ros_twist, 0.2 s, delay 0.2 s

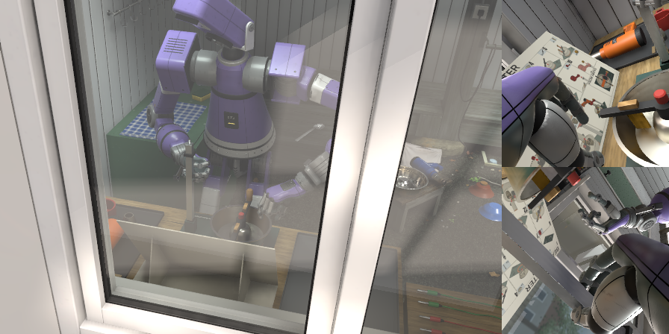R 357 -51 223, 95 -4 30, 5 100 -2, 14, tips 15 33 123, 23 62 125, 6 62 125, -10 43 56. L 428 221 173, 13 -22 -97, -49 84 -26, 23, tips 15 -20 124, 15 -73 125, 7 -44 74, -10 -40 66. Base. Camera 1659 399 1087, -84 -17 -51, -22 97 5

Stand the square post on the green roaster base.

right_twist: {linear: {x: 0.000, y: -0.001, z: -0.049}, angular: {x: 0.00, y: 0.00, z: 0.00}}
right_gripper: {position: 0.000}
right_thumb: {thumb_x: 0.000, thumb_y: 0.000, thumb_z: 0.000}
right_index: {index_x: 0.000, index_y: 0.000, index_z: 0.000}
right_middle: {middle_x: 0.000, middle_y: 0.000, middle_z: 0.000}
right_ring: {ring_x: 0.000, ring_y: 0.000, ring_z: 0.000}
left_twist: {linear: {x: 0.000, y: 0.000, z: 0.000}, angular: {x: 0.00, y: 0.00, z: 0.00}}
left_gripper: {position: 0.024}
left_thumb: {thumb_x: 0.000, thumb_y: 0.000, thumb_z: 0.000}
left_index: {index_x: 0.000, index_y: 0.000, index_z: 0.000}
left_middle: {middle_x: 0.000, middle_y: 0.000, middle_z: 0.000}
left_ring: {ring_x: 0.000, ring_y: 0.000, ring_z: 0.000}
cmd_vel: {linear: {x: 0.000, y: 0.000}, angular: {z: 0.00}}
